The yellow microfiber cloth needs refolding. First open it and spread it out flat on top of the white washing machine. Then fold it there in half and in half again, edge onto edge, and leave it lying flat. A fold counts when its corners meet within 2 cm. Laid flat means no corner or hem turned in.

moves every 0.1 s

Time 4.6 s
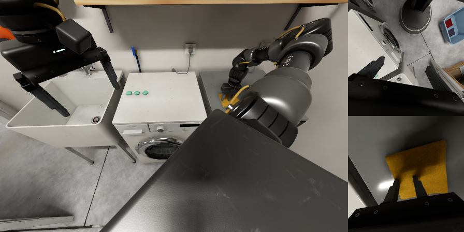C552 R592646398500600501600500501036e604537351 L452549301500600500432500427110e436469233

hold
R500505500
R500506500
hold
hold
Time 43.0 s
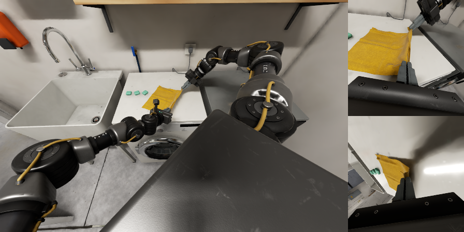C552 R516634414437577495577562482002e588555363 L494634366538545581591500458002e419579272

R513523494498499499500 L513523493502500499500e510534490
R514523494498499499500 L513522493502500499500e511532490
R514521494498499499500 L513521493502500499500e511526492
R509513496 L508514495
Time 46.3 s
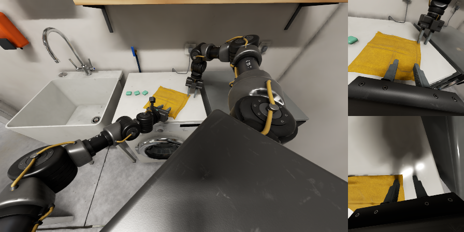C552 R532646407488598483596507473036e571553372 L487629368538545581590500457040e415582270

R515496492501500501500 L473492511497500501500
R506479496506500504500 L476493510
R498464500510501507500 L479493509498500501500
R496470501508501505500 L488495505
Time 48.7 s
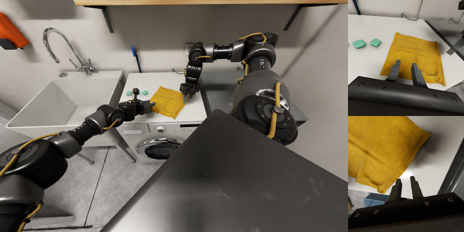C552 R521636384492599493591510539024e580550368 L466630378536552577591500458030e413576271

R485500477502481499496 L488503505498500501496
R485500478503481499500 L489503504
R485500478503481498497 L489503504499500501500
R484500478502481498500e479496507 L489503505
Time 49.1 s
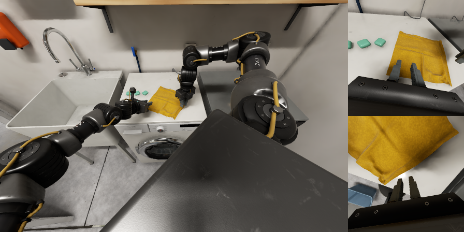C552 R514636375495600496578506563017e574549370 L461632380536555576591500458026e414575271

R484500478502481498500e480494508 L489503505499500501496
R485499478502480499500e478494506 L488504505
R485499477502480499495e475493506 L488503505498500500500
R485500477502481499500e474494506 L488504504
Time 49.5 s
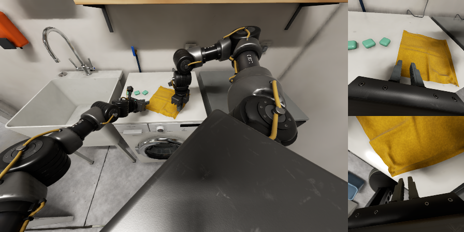C552 R508635365499600498557503582012e565546373 L456632382535556575590500457022e416574272

R486500480502483499500 L489503504499500501500
R491500487501489499500 L493503503
R496500495 L498501501499500500497
R500500499500499500500 L500500500500500500497
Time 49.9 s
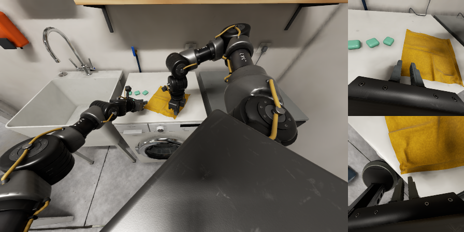C552 R504635360500600500543500590012e558545375 L454634384535557574590500457022e418574273

hold
hold
hold
hold
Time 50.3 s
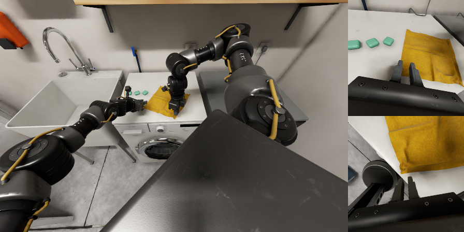C552 R504636360500600500542500591012e558545375 L453634384535557574590500457019e418574273

hold
hold
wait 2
R499500501
L500500501
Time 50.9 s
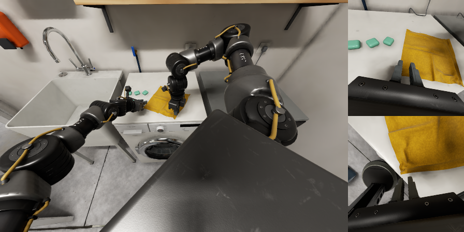C552 R504636360500600500543500590012e558545375 L453634384535557574590500457019e418574273

hold
L500500500
hold
hold
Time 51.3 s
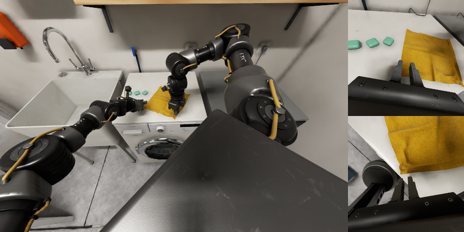C552 R504636360500600500543500591012e558545375 L453634384535557574590500457019e418574273

R499502500e499502500 L499502500e500502500
R500509500e499508500 L500508500e500509500
R500516500e499516500 L500516500e500516500
R500519500e500519500 L500519500e500519500
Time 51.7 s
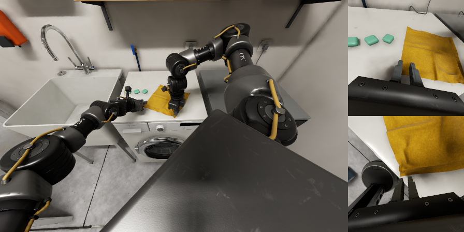C552 R504636360500600500543500591012e558544375 L453634384535557574590500457019e418574273

R500515500e500516500 L500515500e499516500
R500507500e501507500 L500507500
R500501499e501503500
L500499499
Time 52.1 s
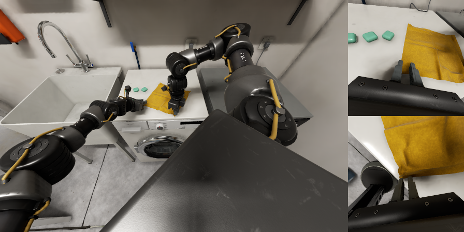C552 R504635360500600500543500591012e558545375 L453633384535557574590500457019e418574273

hold
hold
hold
R498504500 L500504500
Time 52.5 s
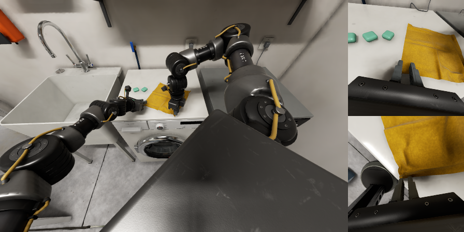C552 R504635360500600500543500590012e558545375 L453633384535557574590500457019e418574273

R497508501 L500508500
R496510502501500500500 L500510500499499500500
R496509502 L500510500
R497505500 L501506500
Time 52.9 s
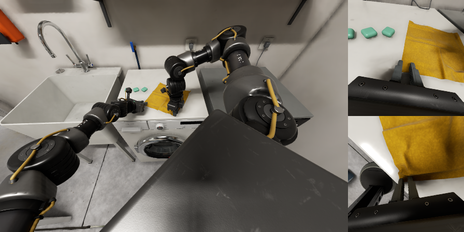C552 R502639361500600500543500590012e556547375 L453637384534557574591500458019e420576273

R499502500
hold
hold
R503502499 L500503500
R507502497
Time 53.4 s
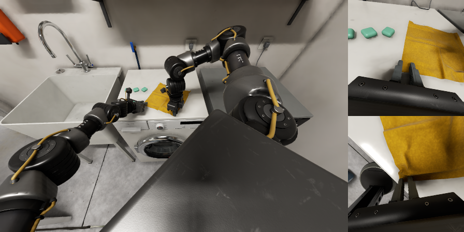C552 R502639361500600501543500590012e556547376 L453637385534557574591500458019e420577274

R509502496
R509502496
R507502498
hold
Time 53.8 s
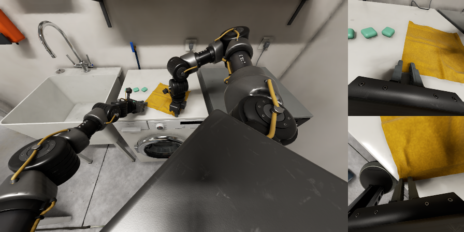C552 R505639360500600501543500590012e559547375 L453637385534557574591500458019e420577274

R501502500
hold
hold
R501492500 L500493500
R501482503500499500500e502484498 L500483500
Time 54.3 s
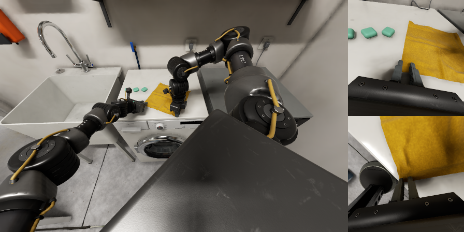C552 R506638359500600501543500590012e559547375 L453636384534558574591500458019e420576273

R502474518500492500500e508477496 L500472500
R505472530500486500500 L500470499
R505481524500489500500 L500479499
R502493510
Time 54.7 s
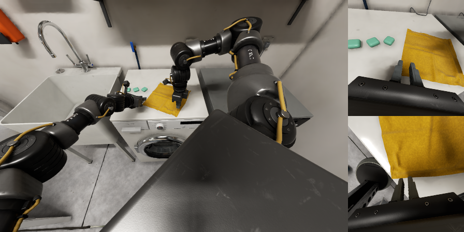C552 R507628368499600501530500595012e564540373 L453626384534558574591500458019e415569274

R500500502
hold
hold
R508502518500492499500
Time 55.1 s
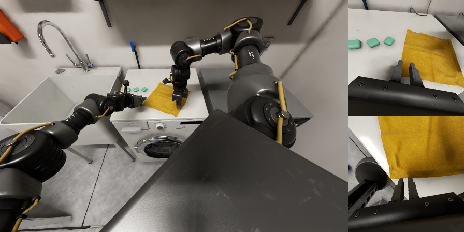C552 R507628368500600501530500595012e564540373 L453626384534558574591500458019e416569273

R516504539500484500503
R521506550500480500500
R522506550500480500500e513502496
R521505549500479500495e506500498
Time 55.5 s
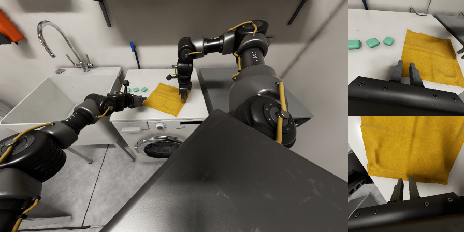C552 R514630386500600500505500600015e570542371 L453626384534558574591500458019e415569273

R519504549501480500500
R520504549501480500500
R520506548501480500500
R518511537501482500500
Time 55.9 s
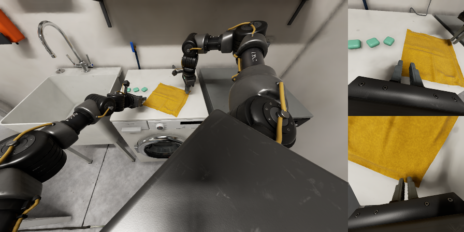C552 R523632406499600500477500597009e569543372 L453626384534558574591500458019e415569273

R513516523501486500500
R508514509501492499500
R504509501
R502507498
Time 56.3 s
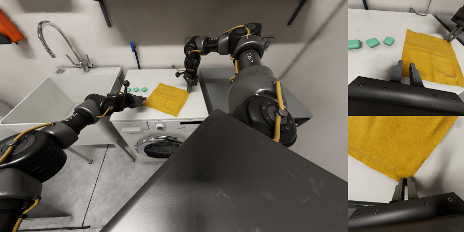C552 R527637411500600500464500593009e568545372 L453626384534558574591500458019e415569273

R502507498
R501504499500500500497
R501502500
hold
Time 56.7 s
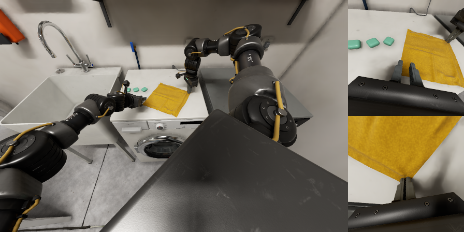C552 R527639411500600500464500593003e568545373 L453626384534558574591500458019e415569273

R500502500500500500506
hold
hold
hold
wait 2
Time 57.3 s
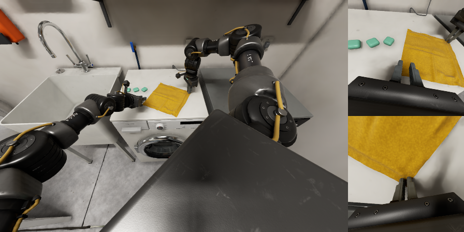C552 R527639411500600500464500593008e568545373 L453626384534558574591500458019e416569273

R496490502500497500500
R490479505500492500500
R477480510502488499505e476485505
R466489514503485496504
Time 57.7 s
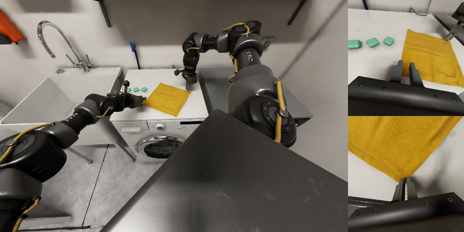C552 R523633413500600501455499589010e564542373 L453626384534558574591500458019e415569273

R460494517504484495500
R459496518505484495500
R460496518505484496500
R461496517505484496504
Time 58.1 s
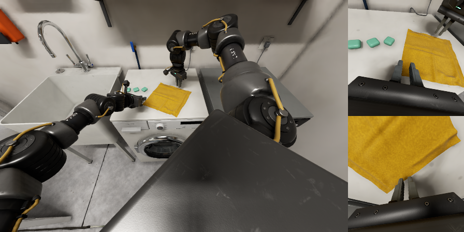C552 R507631421506600508436498577012e544540376 L453626384534558574591500458019e416569273

R460495518505484496500
R460496518505484496506
R460496518505484496500
R460496517505484495500
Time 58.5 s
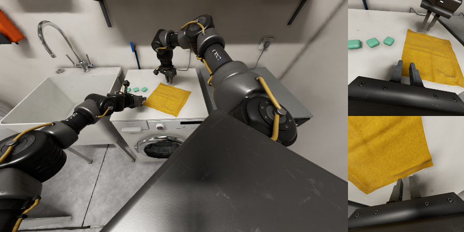C552 R491630428509598516420498560018e524540375 L453626384534558574591500458019e416569273

R460495518505484495500e445515487
R462496516504485496500e447519485
R476498510503490498500e468515489
R491498504502496499503e488506494
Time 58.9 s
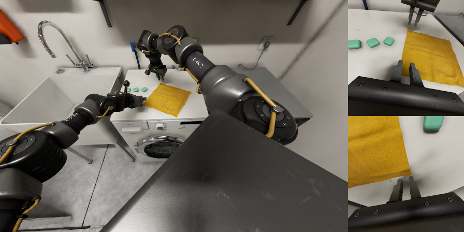C552 R477629434511597523410500543018e504547370 L453626384534558574591500458019e416569273

R501499502e499500500
hold
hold
hold
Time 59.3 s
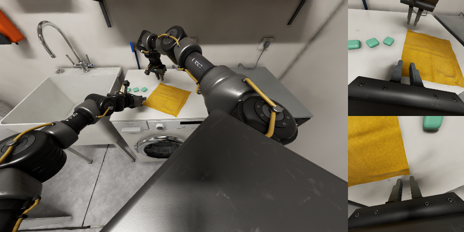C552 R476628435511597524409500542021e503547369 L453626384534558574591500458019e415569273

hold
hold
hold
hold
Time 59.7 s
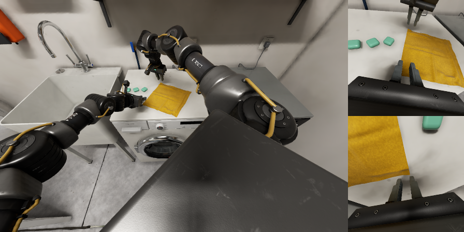C552 R476628435511597524409500542021e503547369 L453626384534558574591500458019e415569273

R500507499 L500507500
R500513498 L500515499
R500518498 L501520499
R500517499 L501519500
